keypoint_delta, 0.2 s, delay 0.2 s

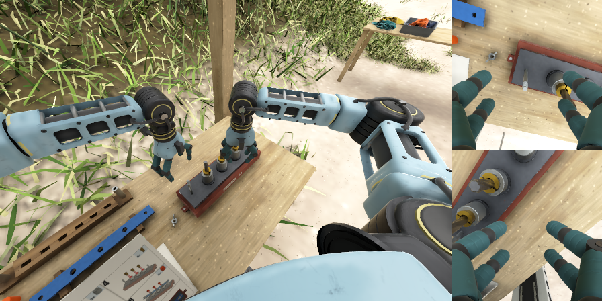R 44 446 345, 0 100 0, 100 0 -2, 42, tips 19 -29 131, 19 29 131, -19 29 131, -19 -29 131. L -160 435 300, -3 100 0, 46 2 89, 77, tips 19 47 131, 19 -46 132, -19 -47 131, -19 46 131. Base. Camera 677, 0 77 64, 100 0 0

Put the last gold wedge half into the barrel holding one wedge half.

R462516538509499462492499544t500500500i500500500m500500500r500500500 L382528440482501508522499484t500500500i500499500m500499500r500501500 B500500500
